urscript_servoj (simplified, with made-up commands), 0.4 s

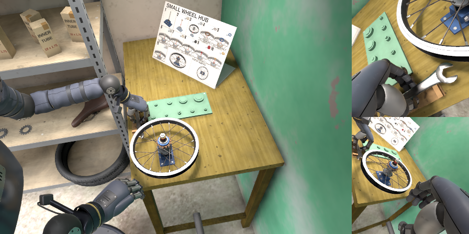R joints 17 25 -59 138 8 -75 28, 344 32 192, 18 19 -97, 69 68 26, 40, tips 15 20 124, 21 75 125, 4 74 126, -12 75 122, -27 77 109. L joints -16 35 15 103 38 -68 -3, 383 442 21, -21 0 -98, -98 -3 21, 11, tips 15 -35 123, 23 -61 125, 7 -61 124, -10 -40 58, -21 -40 52. Torso joints 777. Base. Camera 475 -289 897, 6 63 -77, 98 -17 -6
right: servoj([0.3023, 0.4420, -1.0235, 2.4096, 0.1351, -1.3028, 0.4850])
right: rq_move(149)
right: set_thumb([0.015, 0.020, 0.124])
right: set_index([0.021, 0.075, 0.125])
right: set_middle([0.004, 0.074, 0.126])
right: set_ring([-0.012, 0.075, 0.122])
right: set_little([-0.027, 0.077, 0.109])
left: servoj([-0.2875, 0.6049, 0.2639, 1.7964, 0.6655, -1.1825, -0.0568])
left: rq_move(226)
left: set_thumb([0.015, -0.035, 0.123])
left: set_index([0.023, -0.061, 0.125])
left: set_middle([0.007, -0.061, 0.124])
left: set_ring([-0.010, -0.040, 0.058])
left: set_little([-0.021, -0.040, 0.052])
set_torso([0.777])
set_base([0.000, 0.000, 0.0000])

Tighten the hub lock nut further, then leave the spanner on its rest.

right: servoj([0.3016, 0.4429, -1.0235, 2.4104, 0.1347, -1.3022, 0.4852])
right: rq_move(148)
right: set_thumb([0.015, 0.019, 0.124])
right: set_middle([0.004, 0.074, 0.125])
right: set_ring([-0.012, 0.074, 0.121])
left: servoj([-0.3952, 0.5438, 0.3393, 1.8500, 0.6895, -0.9920, -0.1225])
left: rq_move(255)
left: set_thumb([0.015, -0.043, 0.122])
left: set_index([0.023, -0.056, 0.124])
left: set_middle([0.006, -0.057, 0.123])
left: set_ring([-0.011, -0.042, 0.056])
left: set_little([-0.021, -0.041, 0.052])
set_base([0.000, 0.000, -0.0005])
